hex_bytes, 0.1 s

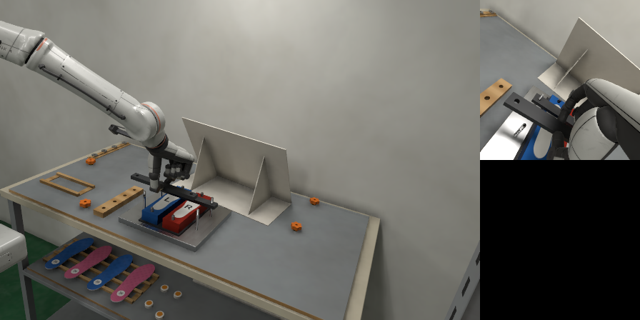R -174 558 1018, -1 100 1, 43 0 90, 8, tips 25 46 154, 28 87 157, 9 64 89, -15 61 79, -31 60 72. Base. Camera 683, 4 39 92, 99 -11 0

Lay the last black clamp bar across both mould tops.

76D7DB8488058067EEFFF800800800800800800800800800800800800800800800800800800
